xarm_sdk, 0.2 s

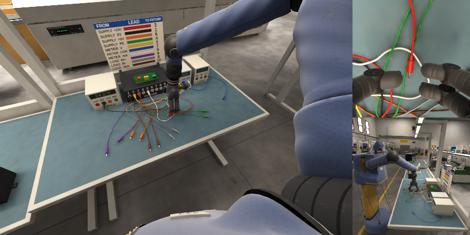R 713 -150 63, 0 7 -100, -100 3 0, 22, tips 0 -23 159, 15 22 160, -15 22 160. Base. Head -15 48. Camera 132 -27 641, 64 -17 -75, -26 -97 0
arm.set_servo_cartesian([713.1, -150.4, 62.9, 179.8, 3.9, -91.7])
arm.set_gripper_position(123)
arm.move_thumb(0.0, -22.7, 158.7)
arm.move_index(15.2, 21.8, 159.8)
arm.move_middle(-15.2, 21.9, 160.3)
base.move(0.0, 0.0, 0.0)
head.move(-14.9, 48.0)

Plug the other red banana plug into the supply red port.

arm.set_servo_cartesian([711.9, -155.8, 35.1, 179.7, 3.5, -88.8])
arm.move_thumb(0.0, -22.6, 158.7)
arm.move_index(15.2, 21.9, 159.7)
arm.move_middle(-15.2, 22.0, 160.4)
base.move(0.0, -0.1, 0.0)
